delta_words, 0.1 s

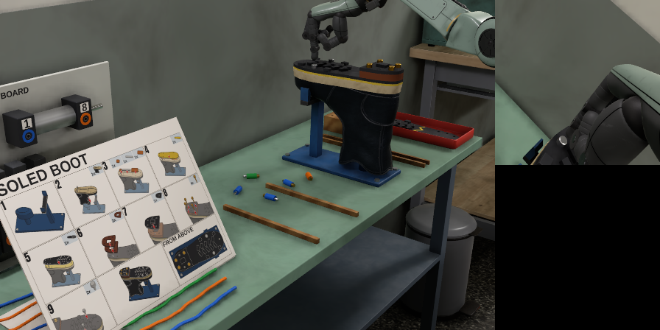R 173 369 1644, -23 97 10, -89 -25 37, 0, tips 27 52 97, 23 56 148, 8 53 90, -13 48 80. Base. Camera 1453, 0 38 93, 100 0 0

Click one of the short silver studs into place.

R right 1 down 18 away 1 tipaway 0t501501499i500501500m500500500r500500500 B500500500
